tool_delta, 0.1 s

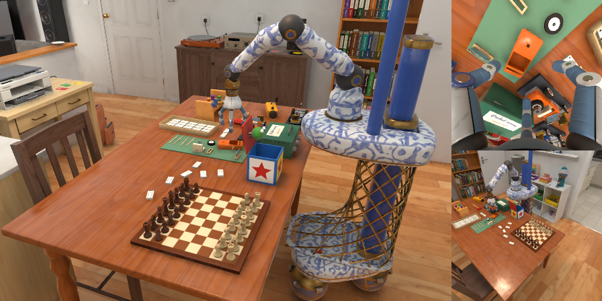R 29 645 1508, 1 100 0, 13 0 99, 95, tips 0 -56 146, 48 28 146, -48 28 147. Base. Camera 760, 0 46 89, 100 0 0

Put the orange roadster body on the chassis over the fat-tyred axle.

R505497535500501498501t500499500i500500500m500500500
